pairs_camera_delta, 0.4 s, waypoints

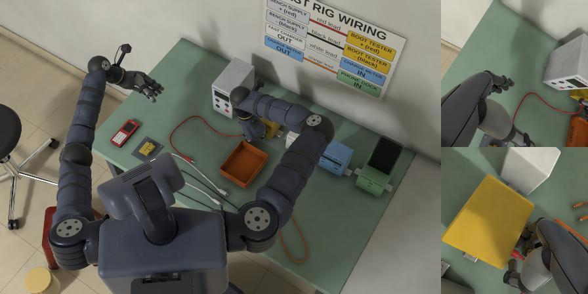R 99 -59 1823, -27 20 94, 75 66 8, 10, tips 17 29 106, 17 66 108, 6 43 74, -10 41 66, -21 40 59. L -218 -180 1764, 74 64 21, -10 40 -91, 96, tips 15 12 123, 21 -106 124, 4 -106 125, -13 -107 122, -28 -104 102. Base. Camera 1569, -3 -51 -86

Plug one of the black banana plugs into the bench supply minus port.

R: position x=-8 y=-5 z=-81 rotation rx=-4.0 ry=+8.5 rz=-2.0 grip=+2 thumb thumb_x=+0 thumb_y=-1 thumb_z=+0 index index_x=+0 index_y=+1 index_z=+0 middle middle_x=+0 middle_y=+1 middle_z=-1 ring ring_x=+0 ring_y=-1 ring_z=+0 little little_x=+0 little_y=+0 little_z=+0 | base forward=+0 left=+0 turn_left=+0.0
